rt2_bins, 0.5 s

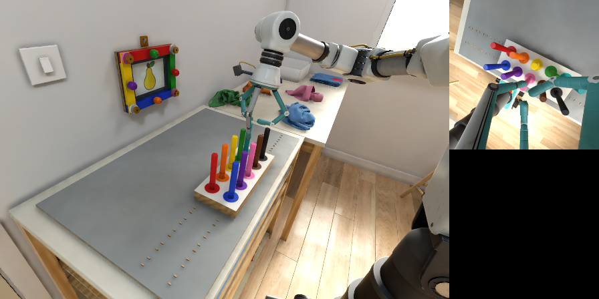R 440 -181 187, 2 26 -96, -7 -96 -26, 8, tips 0 0 200, 13 8 146, -14 8 146. Base. Camera 234 391 529, 37 -75 -56, -86 -50 9

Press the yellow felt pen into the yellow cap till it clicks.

0 149 128 111 128 128 128 243 128 128 127 128 128 128 128 128 128 128 128 128
